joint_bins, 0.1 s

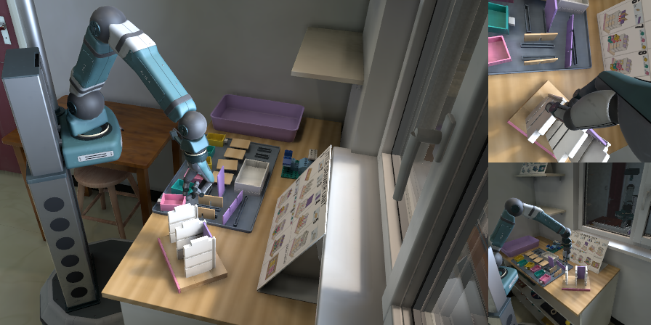R joints 59 26 105 43 -64, 285 -418 182, -55 -13 -82, 83 1 -56, 0, tips 44 47 119, 21 48 122, 5 40 64. Torso joints 606. Base. Camera 49 -1319 948, 34 75 -56, 92 -38 5

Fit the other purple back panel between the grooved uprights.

114 125 134 123 124 0 128 128 128 128 128 128 128 128 128 128 128 128 128
